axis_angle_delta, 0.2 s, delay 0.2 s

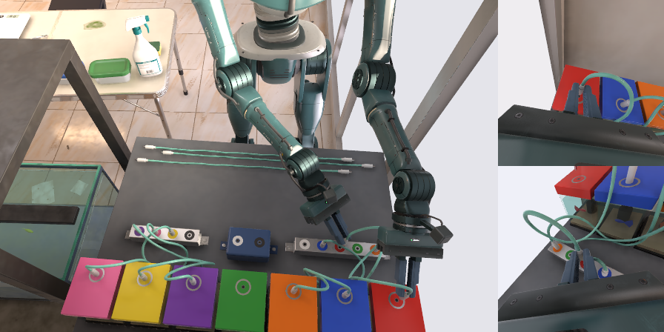R 620 116 84, 69 47 -56, 56 -83 0, 10. L 767 194 179, 82 -8 -56, -10 -99 -1, 10. Base. Camera 907 -117 881, -53 1 -85, 3 100 -1

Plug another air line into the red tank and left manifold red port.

right position: 0.0 -0.5 -1.7; rotation: -0.64 0.75 -0.19 0.5; gripper: 0.0
left position: 0.1 -0.1 -1.0; rotation: -1.00 0.00 0.02 0.5; gripper: 0.0
base: 0.0 0.0 0.0
